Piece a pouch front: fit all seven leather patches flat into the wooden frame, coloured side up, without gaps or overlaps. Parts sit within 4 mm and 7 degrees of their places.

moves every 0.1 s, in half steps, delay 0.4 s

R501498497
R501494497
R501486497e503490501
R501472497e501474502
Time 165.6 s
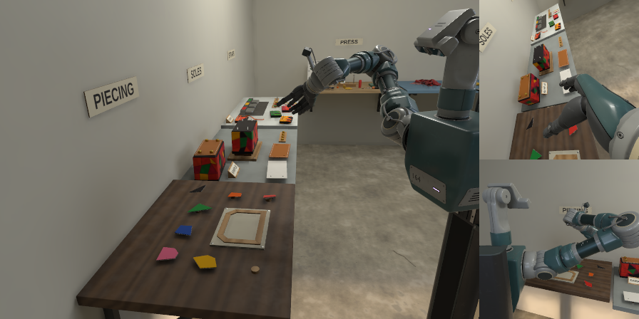C522 R540567549421556523545529585096t515488623i521606624m504606625r487607622l472604602e628535567

R501458497e501460502
R501448496e503456501
R501444496e504456499
R501450497e504460501
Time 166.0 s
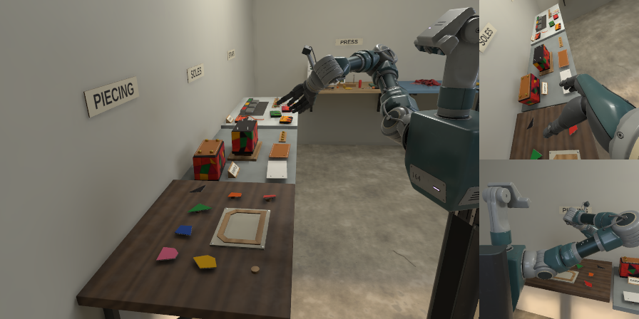C522 R540564549421556523545529585096t515488623i521606624m504606625r487607622l472604602e628532566

R501456497e503462501
R501460497e501464504
R501458497e501462502
R501458497e503460501
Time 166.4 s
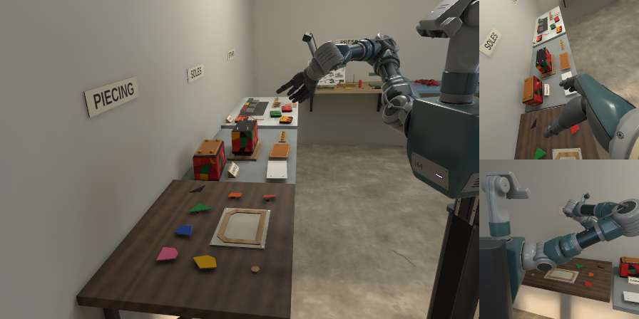C522 R540553549421556523545529585096t515488623i521606624m504606625r487607622l472604602e628523566

R501456497e503460501
R501456496e503460501
R501458496e501462502
R501458497e501462504
